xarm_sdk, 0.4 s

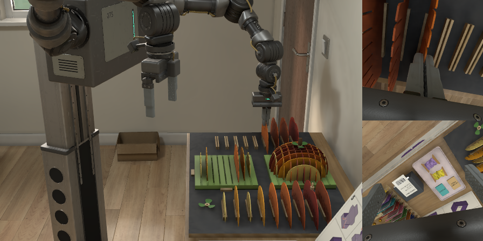R 454 -355 448, 0 0 -100, 0 100 0, 110. L 516 409 110, 0 0 -100, -92 -40 0, 1. Base. Camera 984 -1385 888, -39 84 -39, 91 42 -2
right.set_servo_cartesian([453.8, -355.3, 448.4, -180.0, 0.0, 180.0])
right.set_gripper_position(850)
left.set_servo_cartesian([515.9, 409.4, 109.7, 180.0, 0.2, -66.7])
left.set_gripper_position(11)
base.move(0.0, 0.0, 0.0)

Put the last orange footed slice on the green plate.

right.set_servo_cartesian([453.9, -355.4, 448.3, -180.0, 0.0, 180.0])
left.set_servo_cartesian([516.3, 409.6, 123.0, 180.0, 0.2, -66.6])
left.set_gripper_position(1)
